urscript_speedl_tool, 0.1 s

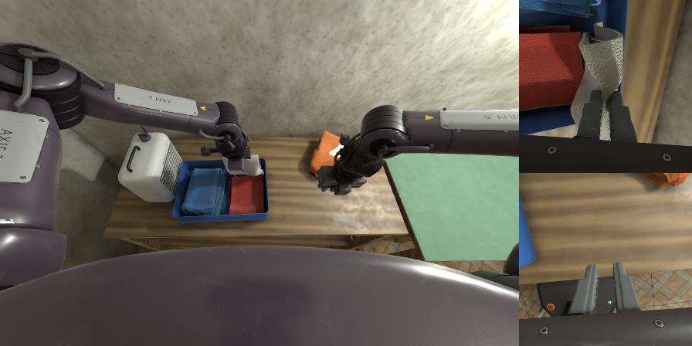R 213 545 258, 0 99 14, 100 0 -1, 16. L -72 596 397, 1 93 37, 2 -37 93, 8. Base. Head 0 60. Camera 758, 0 87 50, 100 0 0

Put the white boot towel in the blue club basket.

speedl(in_tool([0.000, 0.000, 0.000, 0.00, 0.00, 0.00]), a=5) # right
rq_move(219) # right
speedl(in_tool([-0.003, -0.026, 0.004, -0.02, 0.01, 0.03]), a=5) # left
rq_move(246) # left
set_base([0.000, 0.000, 0.00])
set_head([0.00, 0.00])
